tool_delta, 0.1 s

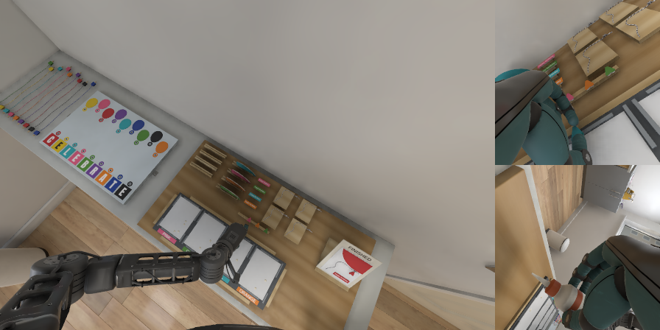R 224 750 -284, -54 33 78, -77 19 -61, 27, tips 15 25 124, 24 67 125, 6 68 125, -11 43 55. L -32 838 22, 1 100 2, -53 2 -85, 6, tips 18 -31 106, 18 -61 108, 6 -43 69, -10 -41 61. Base. Head 3 69. Camera 872, 0 93 36, 100 0 0

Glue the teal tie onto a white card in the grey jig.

R500500500500500500485t501508498i499495499m500496499r500500500 L525548497500500501498t500499499i500503499m500500500r500500500 B500500500 E499500
